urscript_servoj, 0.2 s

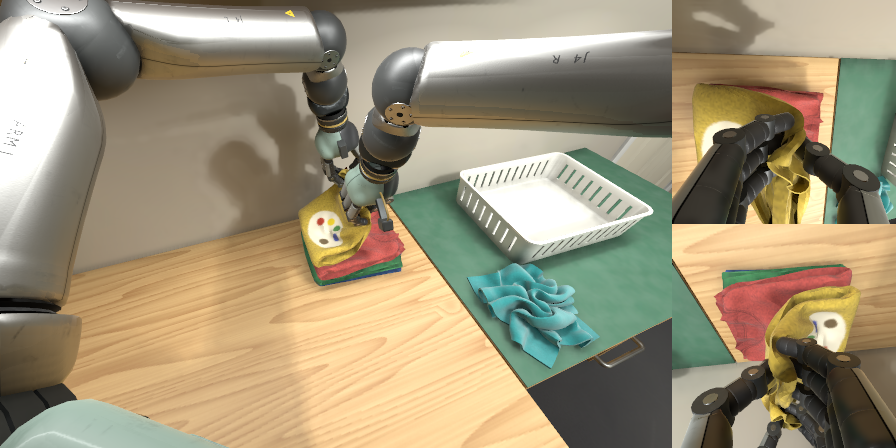R joints 117 4 -107 92 -64 8 59, 572 92 206, 32 17 -93, -52 85 -2, 4, tips 0 -14 144, 23 2 145, 0 8 148, -23 3 145. L joints 118 24 -119 78 -65 22 -92, 680 159 204, 21 -11 -97, 51 -83 21, 4, tips 0 16 144, 23 0 146, 0 -5 147, -23 1 145. Torso joints 660. Base. Head 16 45. Camera 134 24 609, 68 19 -71, 27 -96 0
servoj([2.0432, 0.0693, -1.8593, 1.6028, -1.1119, 0.1342, 1.0277]) # right
rq_move(248) # right
set_thumb([0.000, -0.014, 0.144]) # right
set_index([0.023, 0.002, 0.145]) # right
set_middle([0.000, 0.008, 0.148]) # right
set_ring([-0.023, 0.003, 0.145]) # right
servoj([2.0513, 0.4190, -2.0821, 1.3547, -1.1297, 0.3844, -1.6001]) # left
rq_move(247) # left
set_thumb([0.000, 0.016, 0.144]) # left
set_index([0.023, 0.000, 0.146]) # left
set_middle([0.000, -0.005, 0.147]) # left
set_ring([-0.023, 0.001, 0.145]) # left
set_torso([0.660])
set_base([0.000, 0.000, 0.0000])
set_head([0.2785, 0.7851])

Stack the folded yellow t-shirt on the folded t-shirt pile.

servoj([2.0351, 0.0799, -1.8668, 1.6057, -1.1061, 0.1259, 1.0187]) # right
rq_move(255) # right
set_thumb([0.000, -0.008, 0.142]) # right
set_middle([0.000, 0.002, 0.145]) # right
set_ring([-0.023, 0.001, 0.145]) # right
servoj([2.0381, 0.3968, -2.0837, 1.3223, -1.1281, 0.3986, -1.6064]) # left
rq_move(255) # left
set_thumb([0.000, 0.011, 0.142]) # left
set_index([0.023, 0.002, 0.145]) # left
set_middle([0.000, 0.001, 0.145]) # left
set_base([0.000, 0.000, -0.0004])
